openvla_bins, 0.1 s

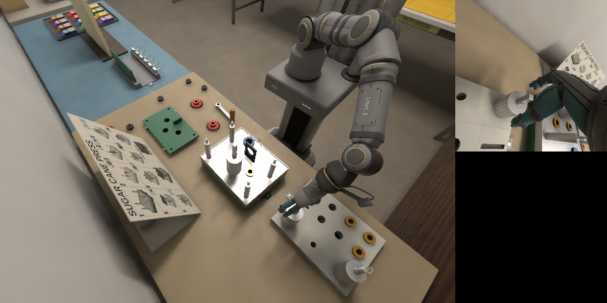R 199 160 591, 0 55 84, -94 28 -18, 74, tips 13 -5 104, 17 80 107, 4 84 106. Base. Camera 718, -1 -55 -83

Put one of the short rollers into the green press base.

128 128 128 128 128 128 236 128 128 128 128 128 128 128 128 128 128 128 128
